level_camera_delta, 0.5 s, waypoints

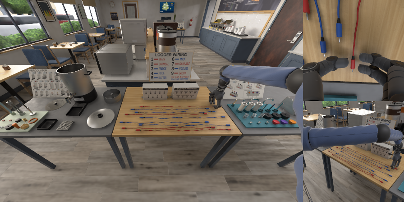R 599 696 763, 4 100 0, 0 0 100, 22, tips 0 -23 157, 15 22 159, -15 22 159. Base. Camera 711, 0 64 77, 100 1 0

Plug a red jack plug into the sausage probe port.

R500505501501499500501t500499501i500500501m500500501 B500500500
